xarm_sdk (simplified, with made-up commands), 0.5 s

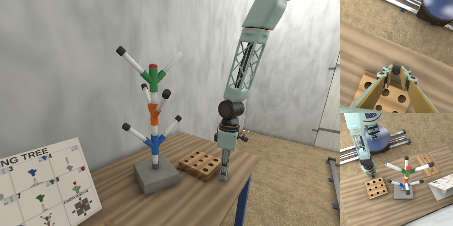R 753 -204 28, 0 0 -100, -26 97 0, 28. Camera 511 494 534, 63 -73 -27, -75 -66 1
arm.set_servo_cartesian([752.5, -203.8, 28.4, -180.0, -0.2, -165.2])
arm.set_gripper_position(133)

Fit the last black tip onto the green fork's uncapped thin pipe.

arm.set_servo_cartesian([756.7, -202.9, 63.5, -180.5, 0.4, -165.2])
arm.set_gripper_position(0)
